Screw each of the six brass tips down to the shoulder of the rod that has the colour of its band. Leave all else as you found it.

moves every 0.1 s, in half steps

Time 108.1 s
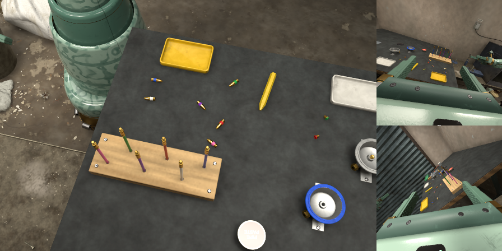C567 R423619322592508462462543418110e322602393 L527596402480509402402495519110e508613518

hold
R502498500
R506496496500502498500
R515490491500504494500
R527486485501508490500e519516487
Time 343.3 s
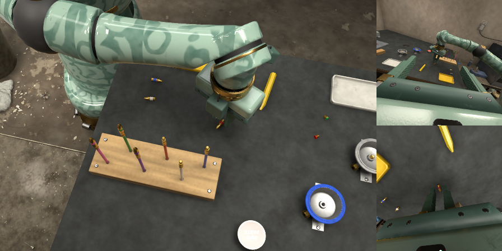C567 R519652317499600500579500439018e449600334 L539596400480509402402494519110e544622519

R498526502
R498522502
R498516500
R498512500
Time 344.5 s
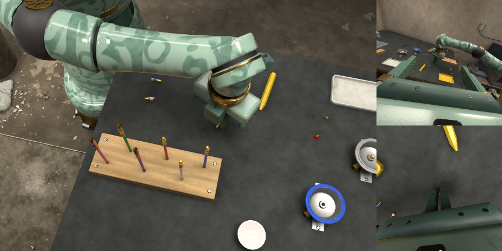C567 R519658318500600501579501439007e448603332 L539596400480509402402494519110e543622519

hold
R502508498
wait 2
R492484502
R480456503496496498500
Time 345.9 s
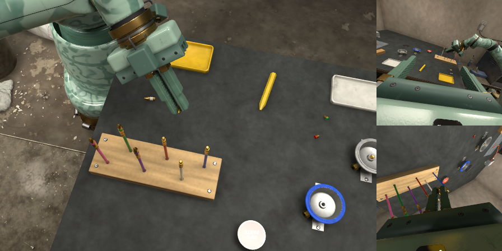C567 R498623308548564440587457525007e405587317 L539596400480509402402494519110e544622519

R458456460404462495500
R466468460404472499500
R478484463412482499500e465544486
R488500467426490500500
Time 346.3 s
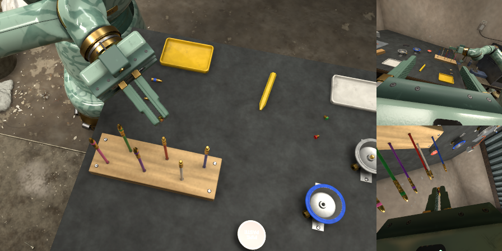C567 R492618300562523425579481559007e392595313 L539596400480509402402494519110e544622519

R497512474444494501500
R503518480462498500500
R505514488480500499500
hold
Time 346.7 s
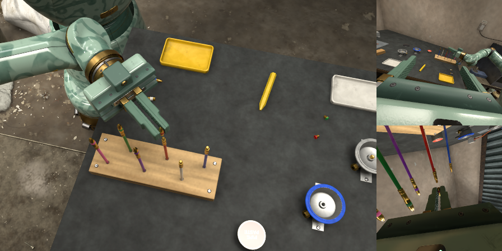C567 R492620296564500423577500564007e392602311 L539596400480509402402494519110e544622519

hold
hold
R500504498
R502506496500500502500
R502508498
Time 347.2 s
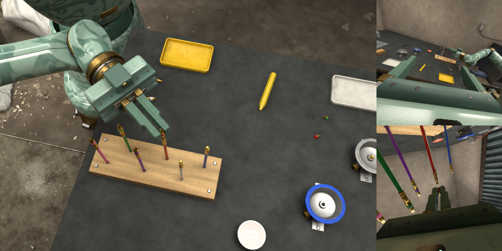C567 R493621296564500423577500564007e393602311 L539596400480509402402494519110e544622519

R500508500
R498508500
R498506500
R500506502
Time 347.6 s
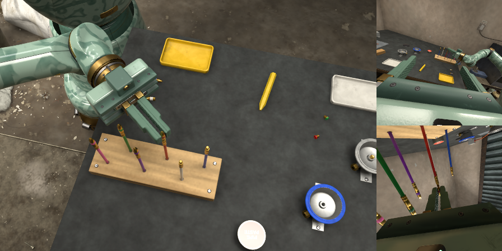C567 R493623295564500423577501564007e393603311 L539596400480509402402494519110e544622519

R500504502
R500504500
R498502500
hold
hold
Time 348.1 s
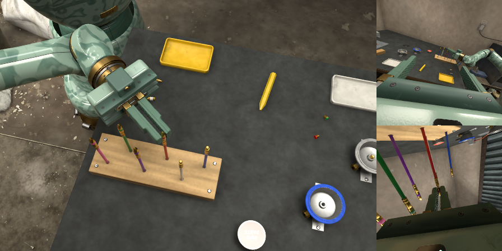C567 R493624296564500423577501564007e393604311 L539596400480509402402494519110e543622519

R500504500519502515511e498468506
R500504498538502532500
R498506498555502547500
R496502500565500554500e498414530
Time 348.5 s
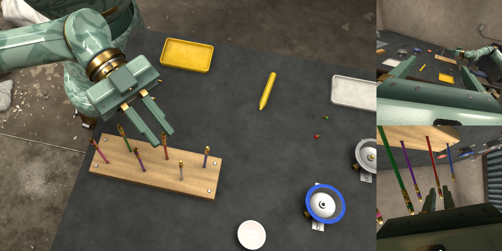C567 R493625295560530426578501563018e392595313 L539596400480509402402494519110e544622519

R498500504569498558500
R498498506573494560500e539452520
R500498508569480562500e560500501
R500502508557446561500e565532490
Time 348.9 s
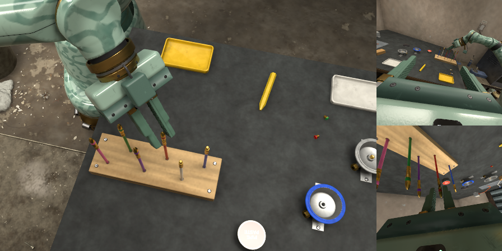C567 R492625295538582457573502568018e399585317 L539596400481509402402494519110e543622520

R498504508543418558500
R496502506529404556500
R498500504517400551500
R498500502505396546500
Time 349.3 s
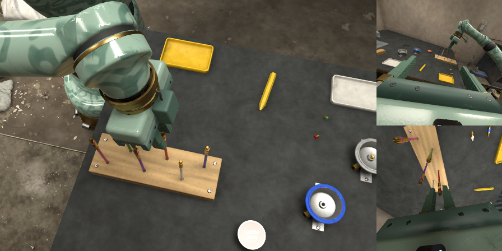C567 R492625296516599497516501599018e416589318 L539596400481509402402494519110e543622520

R498502502498392536500
R498500502495390520500
R496500500496388508500
R496500498496386502500
